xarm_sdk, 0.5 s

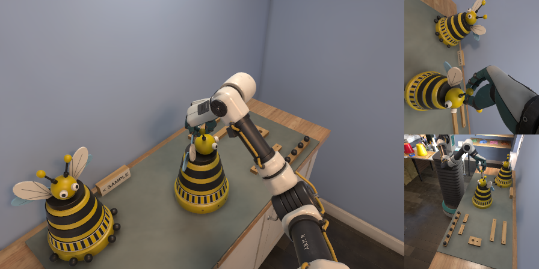R 517 -509 356, 23 -38 -89, 77 63 -7, 14, tips 15 31 124, 24 59 125, 6 60 125, -10 42 56, -22 42 51. Base. Camera 55 41 928, 50 -59 -63, -77 -64 -1
arm.set_servo_cartesian([516.6, -509.0, 356.0, -175.6, 26.3, 131.2])
arm.set_gripper_position(121)
arm.move_thumb(15.0, 30.8, 124.2)
arm.move_index(24.1, 58.8, 125.1)
arm.move_middle(6.4, 60.2, 124.8)
arm.move_ring(-10.4, 42.1, 56.2)
arm.move_little(-22.0, 41.9, 51.1)
base.move(0.0, 0.0, 0.0)

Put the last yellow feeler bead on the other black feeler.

arm.set_servo_cartesian([517.8, -510.9, 352.0, -175.6, 26.3, 131.2])
arm.set_gripper_position(3)
arm.move_thumb(17.0, 39.8, 122.2)
arm.move_index(23.3, 54.8, 123.9)
arm.move_middle(6.1, 57.1, 124.0)
arm.move_ring(-10.6, 42.4, 56.1)
arm.move_little(-21.6, 41.9, 51.0)
base.move(-0.1, -0.1, 0.0)
